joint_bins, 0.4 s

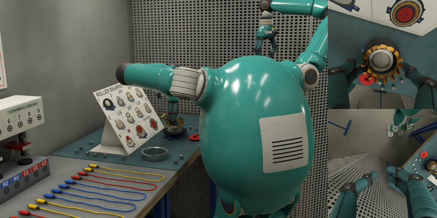R joints 1 135 36 106 138 -94 -49, 324 -297 365, 1 -1 -100, 6 100 -1, 19, tips 0 -19 145, 12 17 146, -12 17 146. L joints 92 48 -76 96 -89 85 37, 476 104 84, 0 0 -100, 87 -50 0, 82, tips 0 51 145, 12 -47 147, -12 -48 146. Torso joints 475. Base. Camera -1209 794 577, 91 -34 -24, -36 -93 -3

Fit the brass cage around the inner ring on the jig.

128 128 128 128 128 128 128 39 128 128 128 128 128 128 128 128 128 127 128 127 130 127 127 132 135 128 128 128 128 128 128 128 128 128 128 128 128 128
